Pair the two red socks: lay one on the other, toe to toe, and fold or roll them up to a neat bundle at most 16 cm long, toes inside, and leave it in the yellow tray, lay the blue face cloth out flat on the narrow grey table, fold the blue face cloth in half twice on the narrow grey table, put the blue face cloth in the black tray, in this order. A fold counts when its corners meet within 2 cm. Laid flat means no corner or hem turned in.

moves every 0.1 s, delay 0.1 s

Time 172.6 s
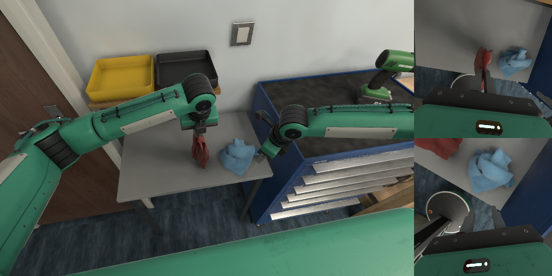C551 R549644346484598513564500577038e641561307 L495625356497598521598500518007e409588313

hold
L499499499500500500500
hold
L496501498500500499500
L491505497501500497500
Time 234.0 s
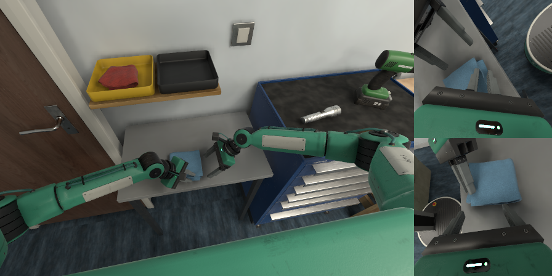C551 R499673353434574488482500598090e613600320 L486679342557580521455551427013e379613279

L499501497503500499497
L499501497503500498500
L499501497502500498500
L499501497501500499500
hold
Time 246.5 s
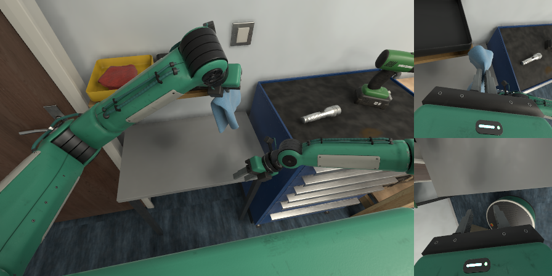C551 R531662334440580503580559514049e642579300 L516582367525577559596484479008e423587318

L523471552498483497500
L514479553497486497500
L504487555496489498500
L494495557495491498500e528469502
L487501555494493498500e525470500
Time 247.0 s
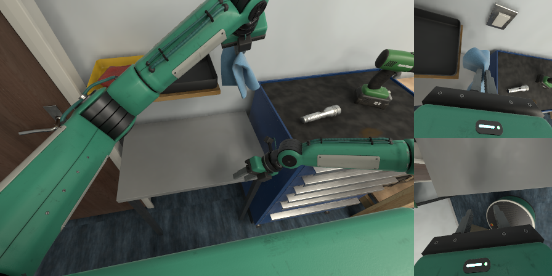C551 R531662334440580503580559514049e642579300 L527569395512580559598479508008e447569322

L479506544494495498500e517477500
L472510531496497498500
L464515514498498498500
L455519501498499498500
L452519493
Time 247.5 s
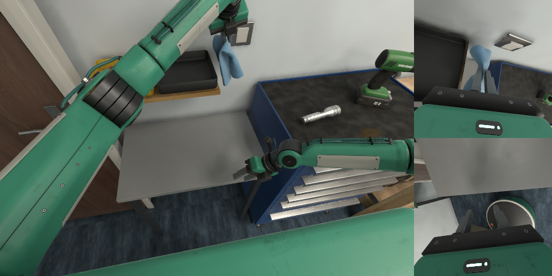C551 R531662334440580503579559514049e641579300 L516574415510585552596478518008e450562323

L451517490499500500500
L453516489499500502500
L455514490499500504500e463514495
L457516490498500506500
L460516491498500508500
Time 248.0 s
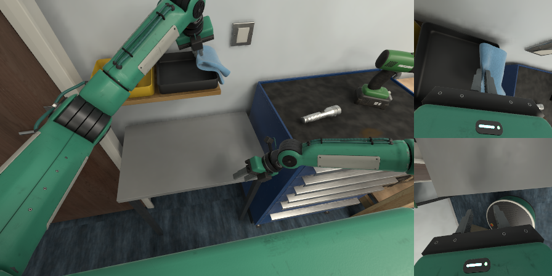C551 R531662333440580503580559514049e642579300 L492583411509586550596479519008e428575321

L465518492497500510500
L469518493497500511500
L477517494497500511500
L483515496497500510500
L488511496497500507500
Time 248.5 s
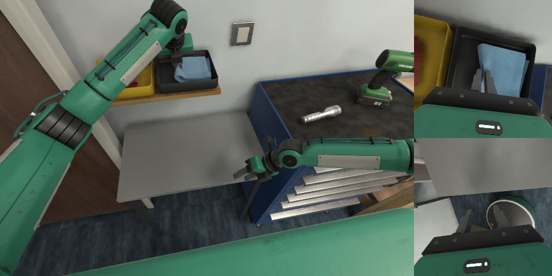C551 R531661334440580503580559514049e642579300 L475592408494588546598497519008e418578319

L490506497498500504525
L490502497
L490500497500499501500
L493494496
L496486494502500501500
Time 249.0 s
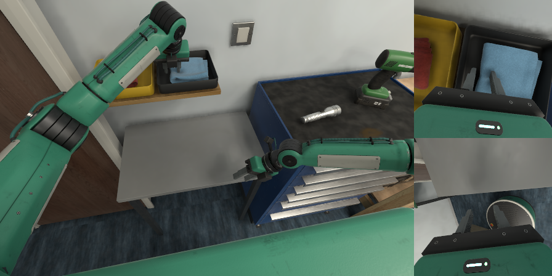C551 R531662334440580503580559514049e642579300 L470595407487589544598505519033e415579318

L498475491504501501500
L498467487505501500508
L496463479507503500500e482490497
L494464471509506499520
L490465462511509499500
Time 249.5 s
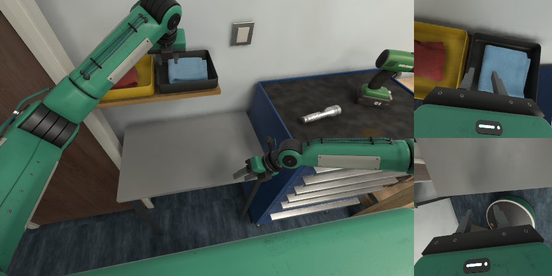C551 R531662333440580503579559514049e642579299 L468582401488585551598504517041e410575317

L489467457512510498504
L491475465509509498500
L494483476506506499500
L498492488503503500500
hold
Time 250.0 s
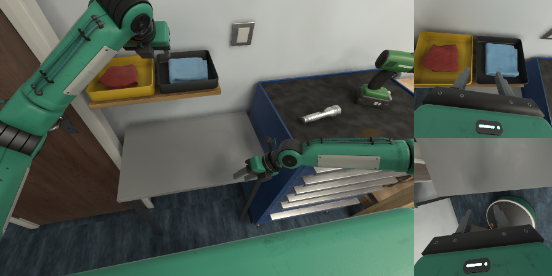C551 R531661334440580503580559514049e643579300 L464568384498575567600500502060e395577311

hold
hold
hold
hold
L498498498
R498499499
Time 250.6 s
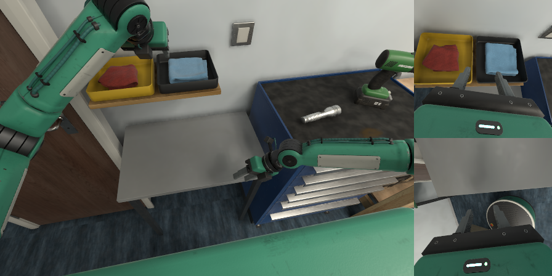C551 R531662334440580503580559514049e642579300 L464567383499574567600500502060e394577311

L498499498
hold
hold
hold
hold
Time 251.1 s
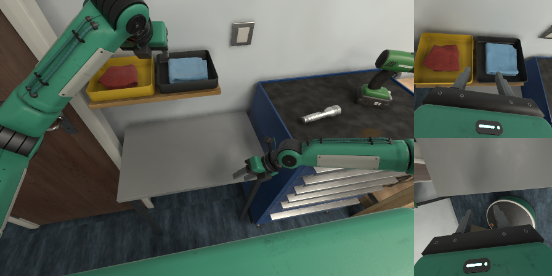C551 R531662334440580503580559514049e642579300 L464567383499574567600500502060e394577311

hold
hold
hold
hold
hold
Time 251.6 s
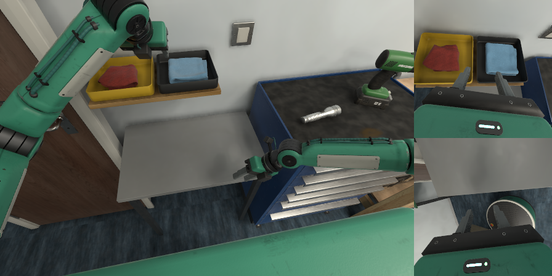C551 R531662334440580503580559514049e642579300 L464567383499574567600500502060e394577311

done
